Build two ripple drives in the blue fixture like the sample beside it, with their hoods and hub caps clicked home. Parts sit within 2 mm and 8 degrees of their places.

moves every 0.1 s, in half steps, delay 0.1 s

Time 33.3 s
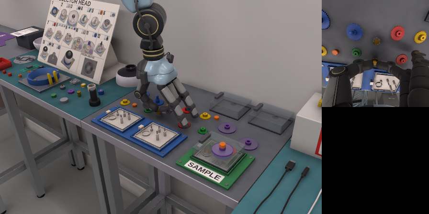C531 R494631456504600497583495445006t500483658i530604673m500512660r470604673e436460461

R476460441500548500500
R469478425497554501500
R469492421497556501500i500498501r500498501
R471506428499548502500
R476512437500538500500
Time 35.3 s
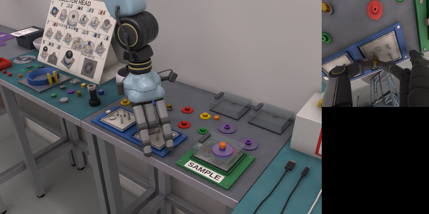C531 R485631432501600495537495407006t500483658i530600675m500512660r470599675e439457454

R500508500
hold
hold
hold
R499502502t500503499m500496499
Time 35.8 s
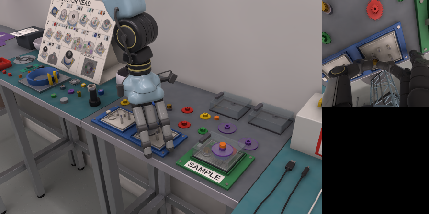C531 R485632432501600495537495407006t500483657i530600675m500513660r470599675e439457454

R499500502t500500501m500499500
Rt500499500m500501500
R500500500
Rt500498500m500502500
R500498500t500498500m500502500
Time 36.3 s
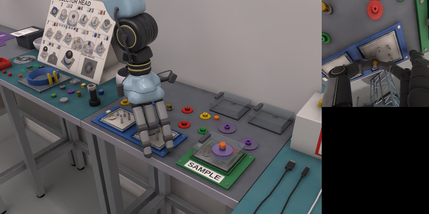C531 R485631432501600495537495407007t500483657i530600675m500513660r470599675e439457454

R498488499t500497500i500505497m500504500r500505497
R500476500i500514491m500504500r500514491
R513468501500496500500i500519487r500519487
R527468502500490500500i500516489r500516489
R552476506500478500500i500512491r500512491
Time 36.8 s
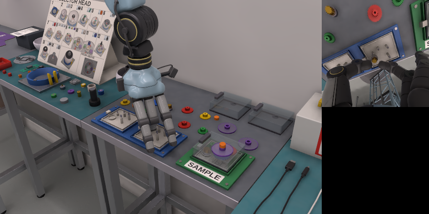C531 R486627432501600495539495408015t500480657i530614665m500518660r470614665e436455454

R573486506500466500500i500507494r500507494
R590494508500454500500
R600498508500446500500i500502498r500502498
R602500508501444498500
R598500509503448499500i500501499r500501499
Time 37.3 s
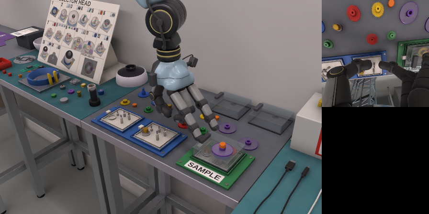C531 R507624434503600496569495428015t500479657i530624658m500518660r470624658e441457452

R586502506503458499500
R571502505501468498500
R548506504501480498500
R528512505501488498500
R513520501
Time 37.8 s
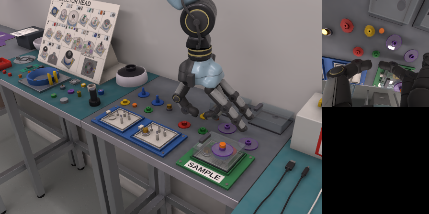C531 R525625436504600498588496452015t500479657i530624657m500518660r470624657e452463447

R504522500
R500516500
hold
hold
hold
R498508499
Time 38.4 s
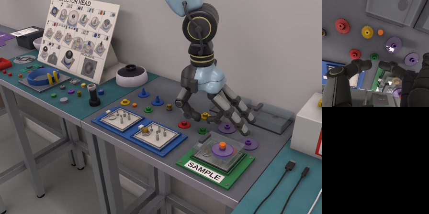C531 R526629436504600498588495453015t500479657i530624657m500518660r470624657e454466446

R497516501498500499500
R498526499
R500530500
R500528500
R500520500
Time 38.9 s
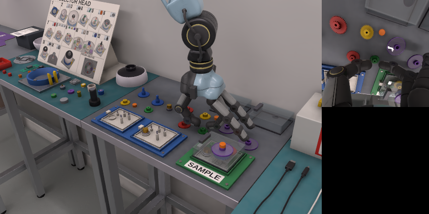C531 R526634435505600497588495453015t500479657i530624657m500518660r470624657e456469447

hold
hold
hold
Rt500503500m500497500
Rt500505500m500495500
hold
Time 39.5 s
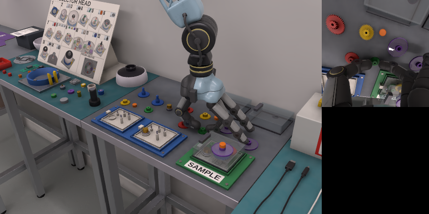C531 R526636436505600497588495453015t500480657i530624657m500518660r470624657e457471447

Rt500504500m500495500
Rt500503500m500495500
Rt500499500m500499500
Rt500501499i500498502m500497498r500498502
Rt500503498i500493506m500494496r500494505
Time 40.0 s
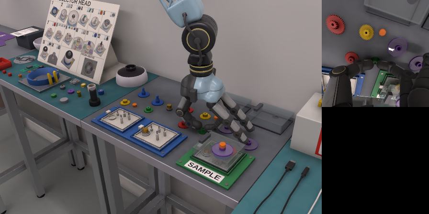C531 R526635436505600497588495453006t500484658i530624657m500513661r470624657e457471447

Rt500504498i500493506m500493496r500493506
Rt500505498i500492506m500492496r500492506
Ri500492506r500492506
Ri500492506r500492506
Ri500492505r500492505
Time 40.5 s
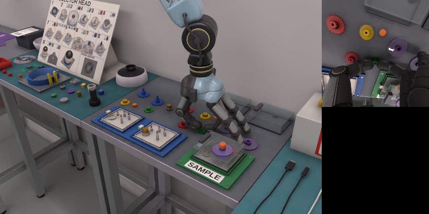C531 R526636436505600497588495453006t500484658i530614666m500513660r470614665e457471447

R500498500i500492505r500492505
R500490500i500492505r500492505
R498476499i500492505r500492505
R494452500t500505497i500492504r500492504
R489436500r500493503e463458507
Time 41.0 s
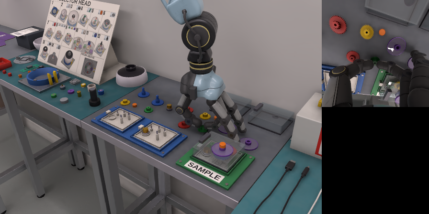C531 R525634436505600497588495453006t500484658i530603673m500513660r470603672e456470447

R482434502500502500500e458456507
R473444502499506502500i500497501r500497502
R463454500499518502500
R452462500499532502500
R440472500498548499500
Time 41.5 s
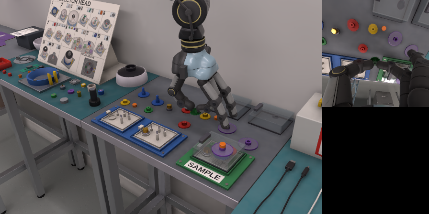C531 R519618436504600497584495446006t500484658i530595676m500513660r470596676e446459448

R426482501498560499500
R418494500499568502500
R418502500499570502500
R423514499499570502500
R425524500498566499500
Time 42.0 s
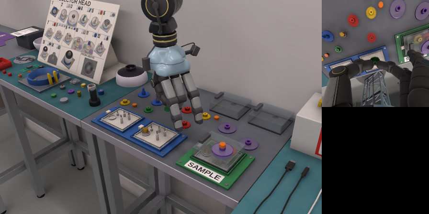C531 R500615436502600495543495410006t500484658i530595676m500513660r470595677e433453456

R440536500498556499500
R460544499500544500500
R481542499499526502500
R494532500499514502500
R499516502
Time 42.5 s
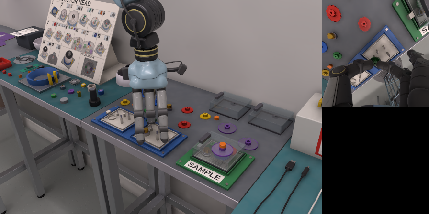C531 R489625435500600494505494400006t500484658i530595676m500513660r470595677e430458463

hold
R500500500
hold
hold
R500506500
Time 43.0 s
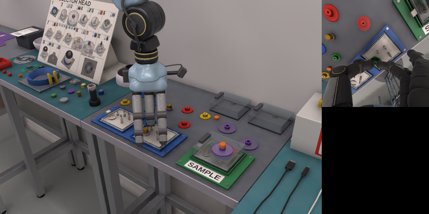C531 R489626436500600494503494400006t500484658i530595676m500513660r470595677e431460464

R500514500503500499500
R500516500
R500514500
R499510502
R500510500
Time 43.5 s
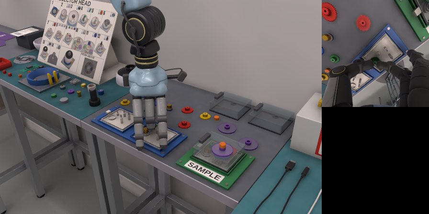C531 R489629436500600495503495400006t500484658i530595676m500512660r470595677e433461463

hold
hold
R499500502
hold
hold
Rt500503498m500496498
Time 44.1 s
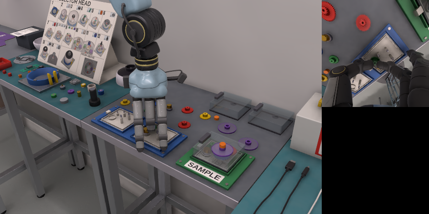C531 R489630436500600495503495400005t500484658i530595676m500512660r470595677e434462463

R500502500t500499500m500499500
Rm500501500
hold
Rt500498500m500502500
R498498499t500497500i500507497m500504500r500507496
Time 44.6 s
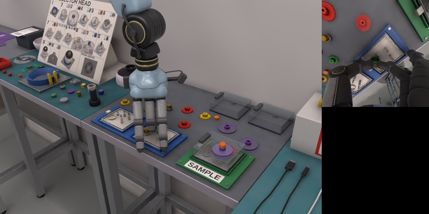C531 R489630436500600495503495400007t500483658i530595676m500513660r470595677e434462463

R498486499t500496500i500516491m500505500r500517491
R500476500t500498500i500517490r500522486e481488505
R506472502500494500500i500516490r500519487
R511478504500484500500i500513491r500511491
R522484511500464500500i500510492r500509492
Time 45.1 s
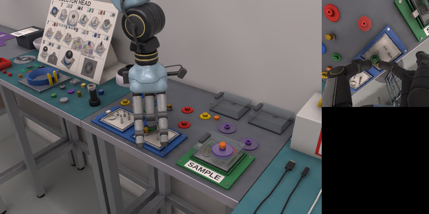C531 R489626436500600495506495400015t500480658i530615665m500518660r470616664e432460464

R529488514500448500500i500507494r500505496
R538492519500430500500i500505496r500505496
R540496518500418500500
R542498519501412498500
R538500517501412498500r500502498
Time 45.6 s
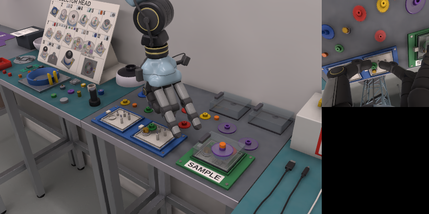C531 R498624440503600496558495419015t500480658i530625657m500518660r470623659e435457458

R538500519501412498500
R534500518500410500500r500503497
R535498516502410501500
R533498513502412501500
R535498514503412499500
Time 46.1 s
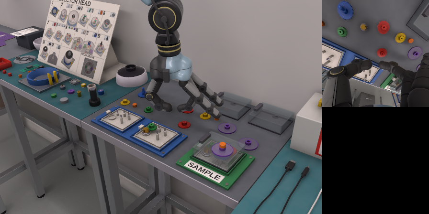C531 R507624445505600499599495485015t500480658i530625657m500518660r470622659e444455447

R534500518501412498500
R534500518501412498500
R535500516500412500500e535508456
R537498515502410501500e536510454
R538500517502410501500e537514455
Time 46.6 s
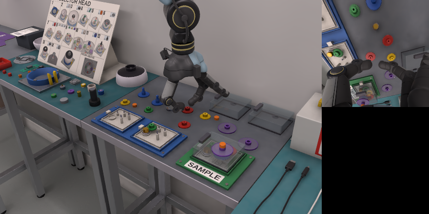C531 R515624449505600503585495552015t500480658i530625657m500518660r470622659e453456435

R538500517503412499500
R540502518501414498500
R540500518501420498500
R538502519500430500500
R531506514500448500500
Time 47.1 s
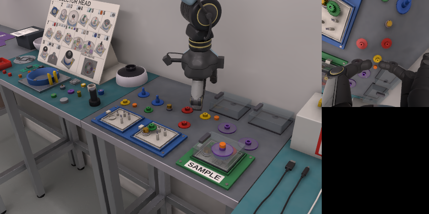C531 R526624454501600505518494598015t500480658i530625657m500518660r470622659e462460424

R522510511500466500500
R509518506502484501500
R501524503
R500518500
hold
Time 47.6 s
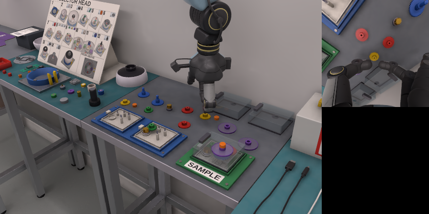C531 R529628455499600506497494600015t500480658i530625657m500518660r470622659e468466421

hold
hold
hold
R501508498499500497500
R501516498497500497500
R500528500
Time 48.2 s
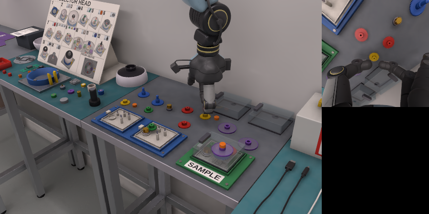C531 R529629455500600506497494600015t500480658i530625657m500518660r470622659e468466421

R500532500
R501528498
R500518500
hold
hold
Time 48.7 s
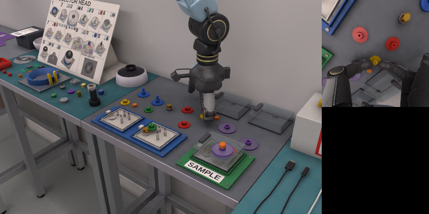C531 R530635455500600505497495600015t500480658i530625657m500518660r470622659e470471423

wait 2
R500500500
Rt500504500m500496500r500502498
Rt500505500m500495500
Rt500505500m500495500
Rt500504500m500495500r500503497
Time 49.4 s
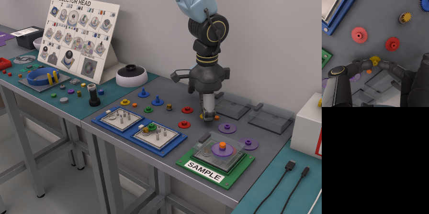C531 R530636455501600505497495600010t500482658i530625657m500516660r470622660e470471423

Rt500501500m500498500
Rt500500499i500499501m500497498r500503497
Rt500501498i500496503m500495497r500500499
Ri500494505r500498502
Rt500504498i500493506m500494497r500497502
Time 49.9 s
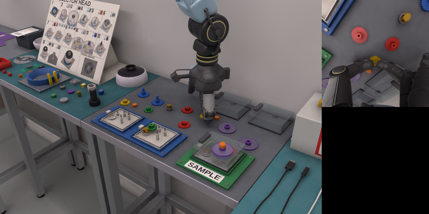C531 R530636455501600505497495600006t500484658i530624657m500513660r470620661e470471424

Ri500492506m500494497r500497502
Rt500505498i500492506m500493497r500496503
Rt500505497i500492506m500492496r500498502
Ri500492505r500499501
Ri500492505r500499501
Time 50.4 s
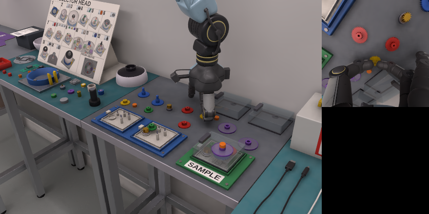C531 R530636455501600505497495600006t500484658i530612667m500513660r470610669e470471423

R498490499
R496476499500502500500i500494503r500498501
R488456493500510500500
R474446483500522500500i500495503r500498501
R450448469500534500500i500495503r500496502
